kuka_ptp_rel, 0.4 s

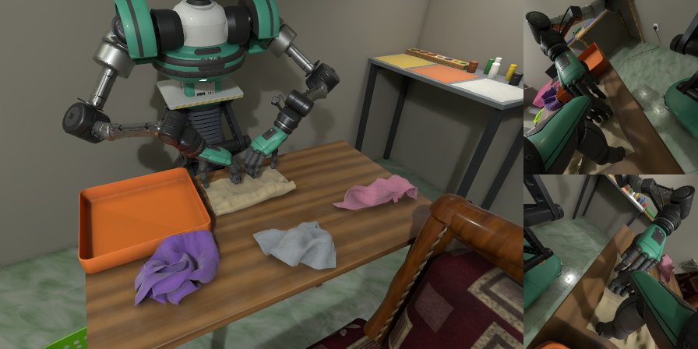R joints 34 40 -34 110 76 -79 -50, 428 -102 15, 1 1 -100, 0 100 1, 64, tips 15 8 125, 21 87 126, 4 86 125, -12 87 121, -28 89 109. L joints 48 39 -53 107 78 -70 -40, 426 36 15, -1 -2 -100, 1 100 -2, 60, tips 15 -9 125, 21 -85 125, 4 -84 125, -12 -85 121, -28 -87 109. Torso joints 199. Base. Camera 1140 -333 541, -73 38 -56, 46 89 1

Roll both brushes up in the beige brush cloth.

R: PTP_REL {A1 0.12, A2 -0.16, A3 -0.18, A4 -0.26, A5 -0.22, A6 0.04, A7 -0.06}
R: GRIP(52.0)
R: SET_thumb({thumb_x 0.2, thumb_y 9.3, thumb_z -0.1})
R: SET_index({index_x 0.0, index_y -3.3, index_z 0.0})
R: SET_middle({middle_x 0.0, middle_y -2.3, middle_z 0.0})
R: SET_ring({ring_x 0.0, ring_y -5.2, ring_z 0.0})
R: SET_little({little_x -0.1, little_y -5.0, little_z 0.0})
L: PTP_REL {A1 -0.18, A2 -0.13, A3 -0.13, A4 -0.39, A5 -0.10, A6 0.24, A7 -0.34}
L: GRIP(60.3)
L: SET_ring({ring_x 0.0, ring_y 1.9, ring_z 0.0})
L: SET_little({little_x 0.0, little_y 2.0, little_z 0.0})
